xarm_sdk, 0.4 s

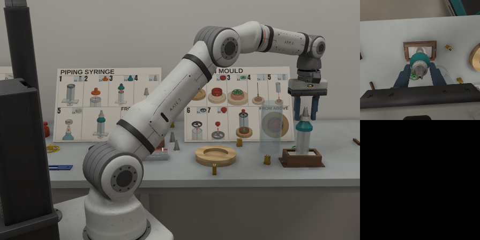R 739 20 1024, 0 0 -100, -86 51 0, 42. Base. Camera -260 -798 1405, 51 80 -30, 84 -54 -1
arm.set_servo_cartesian([738.7, 19.9, 1023.6, -179.7, 0.0, -120.9])
arm.set_gripper_position(325)
base.move(0.0, 0.0, 0.0)

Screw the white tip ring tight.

arm.set_servo_cartesian([738.7, 20.5, 1023.4, -179.5, 0.0, -119.6])
arm.set_gripper_position(217)
base.move(0.2, 0.0, 0.0)
